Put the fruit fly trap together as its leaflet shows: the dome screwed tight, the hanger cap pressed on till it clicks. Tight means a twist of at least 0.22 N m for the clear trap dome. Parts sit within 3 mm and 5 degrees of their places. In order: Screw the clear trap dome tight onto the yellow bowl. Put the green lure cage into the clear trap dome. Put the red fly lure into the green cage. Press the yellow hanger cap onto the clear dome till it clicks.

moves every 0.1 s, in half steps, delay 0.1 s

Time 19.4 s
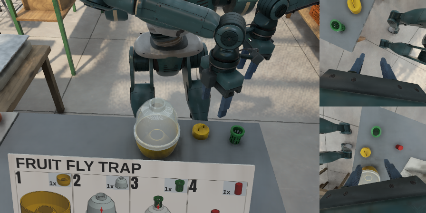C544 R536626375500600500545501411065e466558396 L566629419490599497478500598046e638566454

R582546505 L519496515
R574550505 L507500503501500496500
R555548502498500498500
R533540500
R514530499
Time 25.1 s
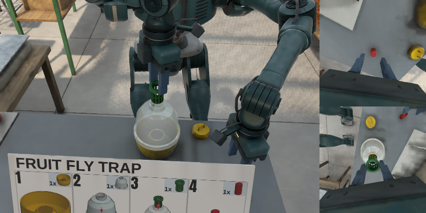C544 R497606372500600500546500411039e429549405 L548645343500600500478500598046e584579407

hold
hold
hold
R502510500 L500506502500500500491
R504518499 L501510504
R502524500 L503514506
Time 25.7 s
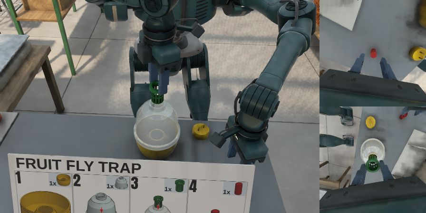C544 R497607372500600500546500411039e429550405 L548647343500600500478500598043e584580407

R500524500 L503514504
R500530500 L500516502
R500536500 L500516500
R500536500 L500516500
R500528500 L500516500
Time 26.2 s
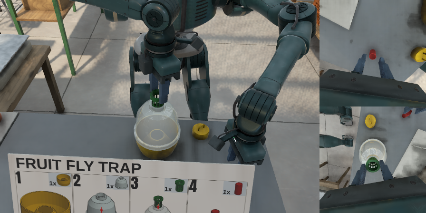C544 R497615372500600500545500411039e429553403 L548651344500600500478500598037e585581407

R500520502 L500516500
R500510500 L500514500
hold
hold
R500504500500500500519 L500502500500500500475
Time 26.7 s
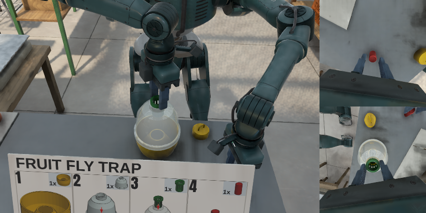C544 R497619372500600500545500411039e429554402 L548654344500600500478500598037e585583407

hold
L500500500
hold
hold
hold
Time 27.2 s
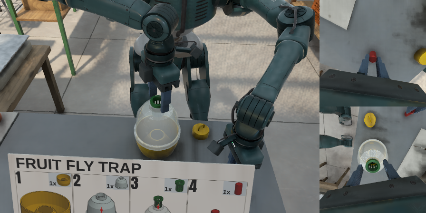C544 R497619372500600500545500411058e429554402 L548654344500600500478500598021e585583407

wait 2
R494474503 L496476503
R487452508 L489448506
R466446526 L468426516
R443458545 L450422527
R428468554e426490550 L439418533
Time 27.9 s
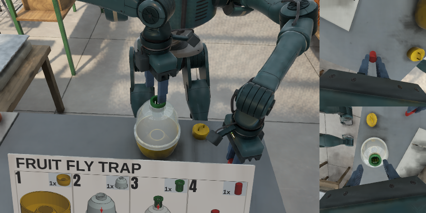C544 R494612375500600500546500411058e425552405 L545645345500600500478500598020e585578407

R427478556e426498552 L433422536
R425484558e424508554 L432424539
R423488559e425518556 L432428539
R423490559502500500500e428526560 L428430540
R425492556 L426432540
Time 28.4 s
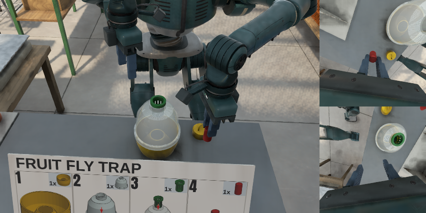C544 R474606389500600499546499411058e405552420 L527624355500600500478500598020e579566409

R430494553 L426434540e449460511
R440496548 L424436540
R453498535 L424444540
R467498522 L428452540
R484500511 L441470533
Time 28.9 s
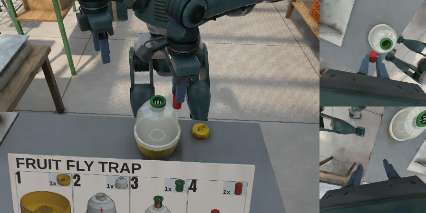C544 R457604402501600499546499411058e390562434 L507607366500600500478500598020e566556412

L458490524
R500500500 L476506513
L491514504
L498516500
L500512500
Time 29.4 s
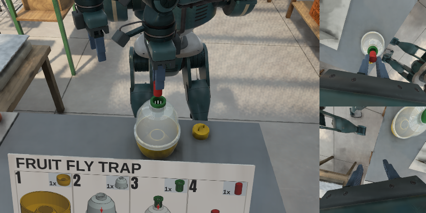C544 R455604404500600500546500411058e389564436 L497605371500600500478500598020e559555413

L502506500
hold
hold
hold
L502508500
L502516500
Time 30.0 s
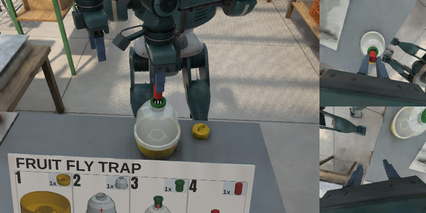C544 R455604404500600500546500411058e389564436 L497606371500600500478500598020e560555412

L502522500
L502524500
L502524500
L500524500
L500524500
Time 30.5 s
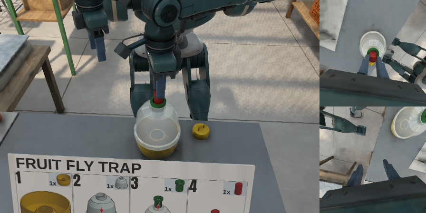C544 R455604404500600500546500411058e389564436 L498611371500600500478500598020e561558411

L500520500
L500514500
L500508500500500500533
hold
hold
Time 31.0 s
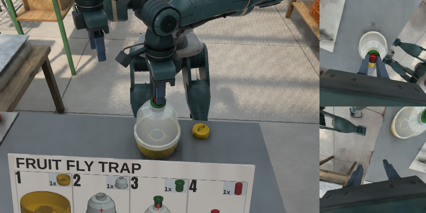C544 R455604404500600500546500411058e389564436 L498616371500600500478500598023e561560410

hold
hold
hold
hold
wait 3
L498506500
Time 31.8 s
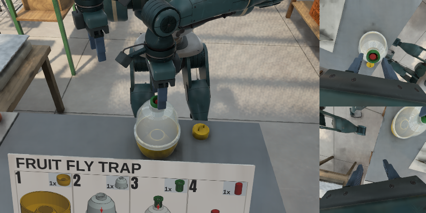C544 R455604404500600500546500411058e389564436 L498616371500600500478500598053e561560410

L498514500
L498516502500500500484
hold
hold
hold
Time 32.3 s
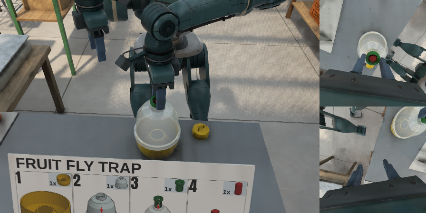C544 R455604404500600500546500411058e389564436 L497619371500600500478500598040e561561410

L500500498
L498500498500500500496
L496500499500500500517
hold
hold
hold
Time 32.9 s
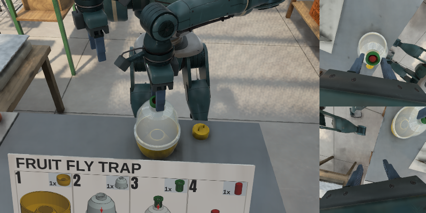C544 R455604404500600500546500411058e389564436 L497619371500600500478500598048e560561410

hold
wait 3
L506478501500490500519
L519460505500478500500
L550478517500466500500
L578514528500458500500e585474509
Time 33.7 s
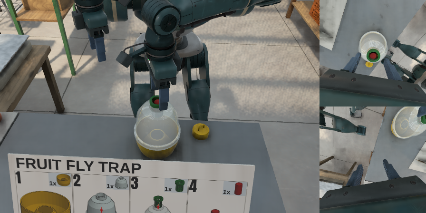C544 R455604404500600500546500411058e389564436 L499615371500600500471500596071e562558411

R502500500 L593542530502452500500
L587556529502450500500
L576568527502452500500
L571576524500452500500
L558580520500452500500
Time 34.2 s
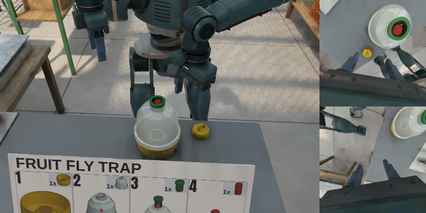C544 R455604404500600500546500411058e389564436 L520625379500600500434500575076e585556413

L546582516502452500500
L528570511502460498500
L515552505500472498500
L504534501500486500500
L502524500
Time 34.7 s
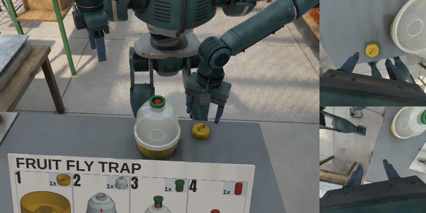C544 R455604404500600500546500411058e389564436 L530644382500600500411500545076e592561413

L500516500
L500510500e496498499
hold
hold
hold
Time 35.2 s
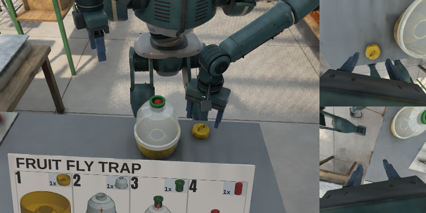C544 R455604404500600500546500411058e389564436 L531648382500600500410500543076e591562413

L500518498500500500491
L500536498
L500546500
L500546500
L500540500
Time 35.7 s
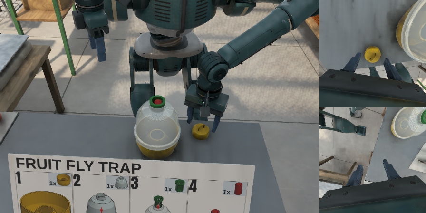C544 R455604404500600500546500411058e389564436 L531655382500600501410500543067e590565411

L502532500
L500518500
hold
L500500500
L500500500500500500474
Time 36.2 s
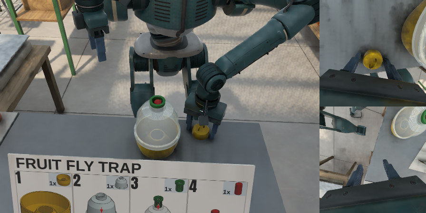C544 R455604404500600500546500411058e389564436 L531662382500600500410500543067e589569410

hold
hold
hold
hold
hold
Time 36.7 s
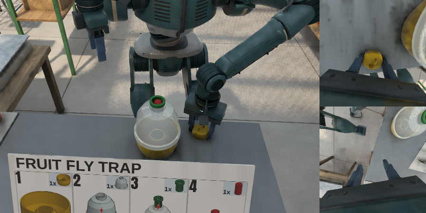C544 R455604404500600500546500411058e389564436 L531662382500600500410500543052e589569410

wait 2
L500474500
L500446500
L495424497
L491412496
L483406495
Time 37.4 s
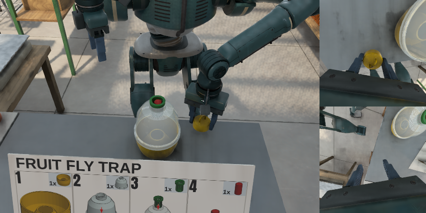C544 R455604404500600500546500411058e389564436 L530649382500600500410500543052e591564412

L476410492e486456513
L470414489
L461414487
L455420486
L448424483
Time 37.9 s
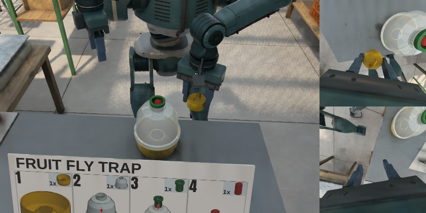C544 R455604404500600500546500411058e389563436 L522625379500600501410500543052e587554415

L440432480
L433440478
L427452477
L427468477
L440492480
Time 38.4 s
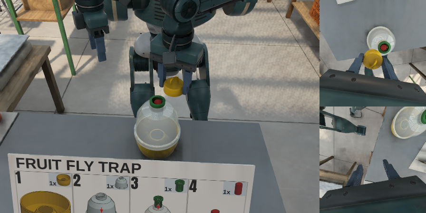C544 R455604404500600500546500411058e389563436 L505609374500600501410500543052e570550414

L457512486498500500500
L478520492
L493520497
L500516500
L500512500
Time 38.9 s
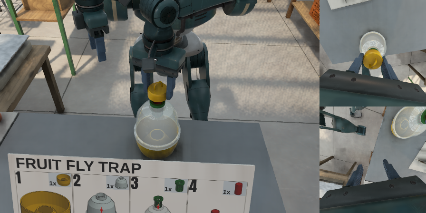C544 R455604404500600500546500411058e389563436 L497612371500600500410500543052e559554413

hold
L500502500
hold
hold
L500510500
L498518500
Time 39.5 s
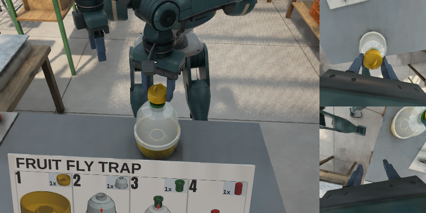C544 R455604404500600500546500411058e389563436 L497613371500600500410500543052e559555413

L500520498
L500516500
L500516500
L500516500
L500516500
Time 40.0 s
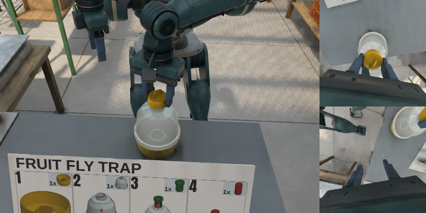C544 R455604404500600500546500411058e389563436 L497618371500600500410500543052e559557412

L500516500
L500516500
L500514500
L500518500
L500520500
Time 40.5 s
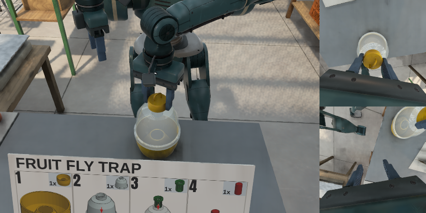C544 R455604404500600500546500411058e389563436 L497621371500600500410500543052e560558411

hold
L500518500
L500510500
L500500500
L500492500
L500488500
L500488500
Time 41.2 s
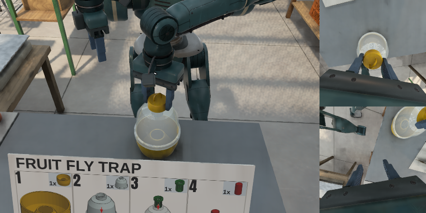C544 R455604404500600500546500411058e389564436 L497621371500600500410500543052e559558411

L500492500
hold
hold
hold
L500506500
L500512500500500500520
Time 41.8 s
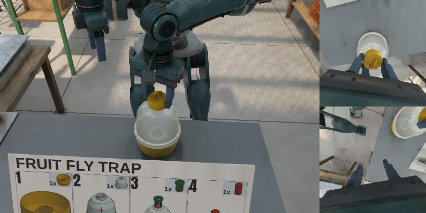C544 R455604404500600500546500411058e389563436 L497619371500600500410500543052e559557411

L500510502
hold
hold
L500496498
L500474498e496484509
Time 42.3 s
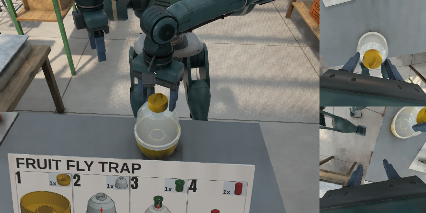C544 R455604404500600500546500411058e389563436 L497621371500600500410500543072e560558411

L500450502
L508428509
L515422518
L531430535
L546448553
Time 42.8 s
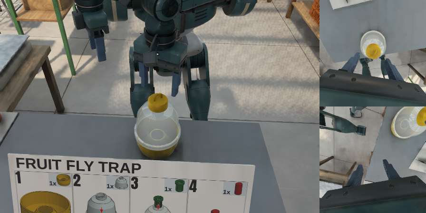C544 R455604404500600500546500411058e389564436 L498607373500600500410500543072e561551414

L556464563
L559476567
L556486563
L551492558
L539496546
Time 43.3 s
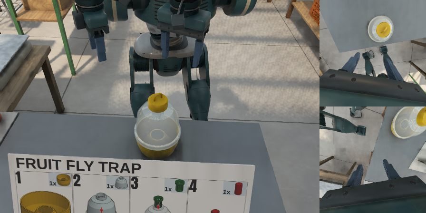C544 R455604404500600500546500411058e389564436 L511598387500600499410500543072e580541421

L526498530
L513500516
hold
hold
hold
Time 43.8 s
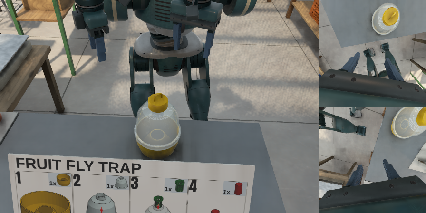C544 R455604404500600500546500411058e389564436 L518597396500600500410500543072e587539424

hold
hold
hold
hold
hold
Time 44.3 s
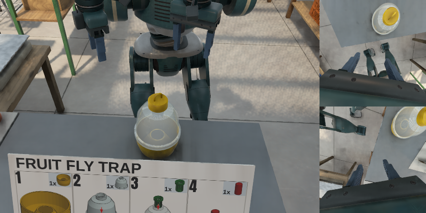C544 R455604404500600500546500411058e389564436 L518597396500600500410500543072e587539424

hold
hold
hold
hold
hold
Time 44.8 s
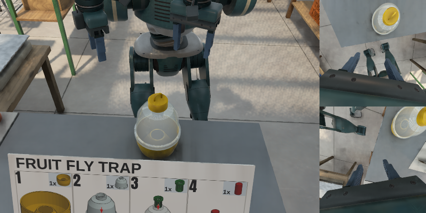C544 R455604404500600500546500411058e389564436 L518597396500600500410500543072e587539424

done
